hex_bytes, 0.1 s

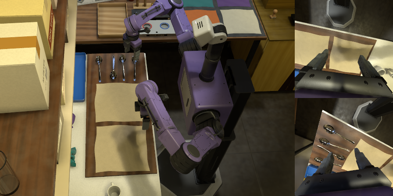R -2 1383 1290, 0 100 -1, 66 0 -75, 65. L 65 1362 875, 0 100 0, 10 0 -99, 94. Base. Camera 1540, 5 81 59, 100 -6 0

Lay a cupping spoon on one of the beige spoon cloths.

83C7F186C8088077285C9800800800800800800000800800800
